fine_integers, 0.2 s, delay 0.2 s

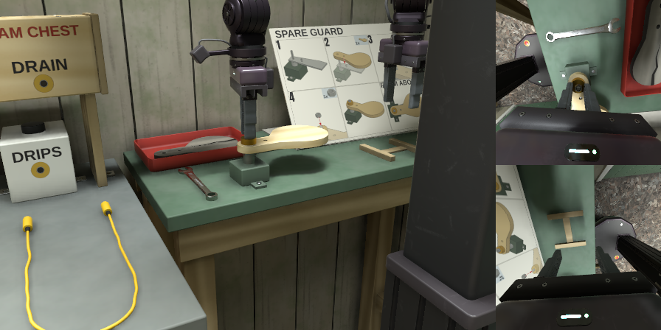R 341 -283 129, 0 0 -100, -100 -3 0, 64. L 361 59 101, 0 0 -100, 98 -20 0, 20. Base. Camera -378 377 330, 86 -37 -35, -40 -92 -2
34082,-28266,12871,22489,-21912,-21,6378,36122,5950,10092,-24319,-19861,-13,2023,0,0,0

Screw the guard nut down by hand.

34098,-28284,12852,22481,-21907,-5,6378,36167,5884,10046,-13777,-28189,9,2023,7,0,3
